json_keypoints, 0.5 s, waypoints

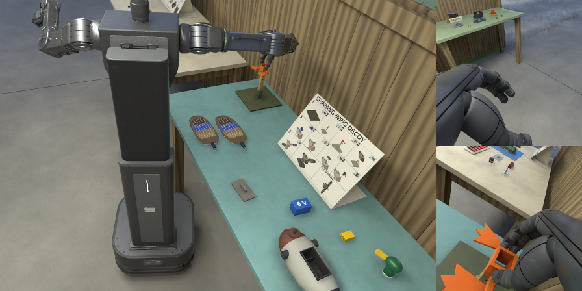R 434 -579 1010, -8 23 -97, 95 32 -1, 23, tips 11 19 104, 20 54 106, 6 55 105, -8 36 47, -18 35 43. L 659 564 1092, 58 -1 -82, -1 -100 0, 50, tips 12 -7 104, 20 -70 105, 6 -70 105, -8 -34 55, -18 -33 50. Base. Camera -1149 -142 1888, 73 -11 -67, -8 -99 8
{"right": {"points": [443.7, -606.2, 1126.1, 413.6, -585.4, 1009.8, 453.8, -571.7, 1009.6], "thumb": [11.5, 19.3, 104.3], "index": [19.7, 54.2, 105.7], "middle": [5.5, 54.6, 104.9], "ring": [-8.1, 36.0, 47.2], "little": [-18.4, 34.8, 42.9]}, "left": {"points": [589.7, 565.1, 1189.8, 658.3, 529.0, 1091.6, 659.3, 599.2, 1091.6], "thumb": [12.3, -7.4, 104.0], "index": [19.9, -70.0, 105.2], "middle": [5.7, -70.4, 105.5], "ring": [-8.3, -34.0, 55.3], "little": [-17.9, -33.1, 49.9]}, "base": [0.0, 0.0, 0.000]}

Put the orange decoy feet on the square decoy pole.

{"right": {"points": [440.7, -605.9, 1116.2, 419.0, -580.5, 1000.1, 445.6, -572.6, 1000.2], "thumb": [13.1, 40.5, 98.3], "index": [18.3, 42.8, 102.1], "middle": [4.9, 43.9, 100.2], "ring": [-8.2, 36.2, 47.1], "little": [-18.1, 34.9, 42.8]}, "left": {"points": [590.0, 565.1, 1189.7, 658.5, 529.0, 1091.5, 659.5, 599.1, 1091.5], "thumb": [12.4, -7.5, 104.0], "index": [19.5, -70.2, 104.9], "middle": [5.8, -70.4, 105.5], "ring": [-8.3, -34.2, 55.5], "little": [-17.7, -33.1, 50.0]}, "base": [-0.1, -0.1, 0.000]}
